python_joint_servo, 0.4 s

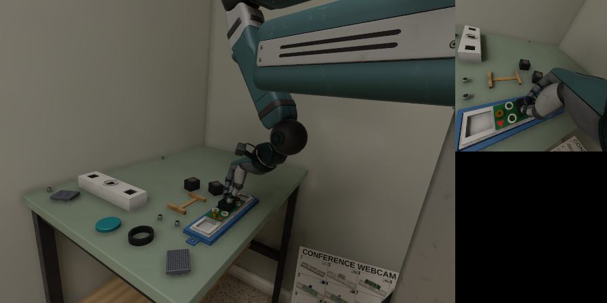R joints -6 79 139 -80 31, 349 59 858, 12 33 -94, 95 -33 1, 9, tips 14 29 124, 16 63 125, 6 44 68. Torso joints 837. Base. Camera -107 387 1133, 79 -55 -26, -55 -83 8
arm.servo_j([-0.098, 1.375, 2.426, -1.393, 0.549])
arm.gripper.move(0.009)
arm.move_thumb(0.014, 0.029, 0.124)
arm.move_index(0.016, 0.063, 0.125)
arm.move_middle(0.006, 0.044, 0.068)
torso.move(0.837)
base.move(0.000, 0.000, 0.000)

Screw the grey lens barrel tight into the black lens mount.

arm.servo_j([-0.094, 1.380, 2.423, -1.400, 0.550])
arm.gripper.move(0.014)
arm.move_thumb(0.014, 0.026, 0.124)
arm.move_index(0.016, 0.066, 0.125)
arm.move_middle(0.006, 0.044, 0.070)
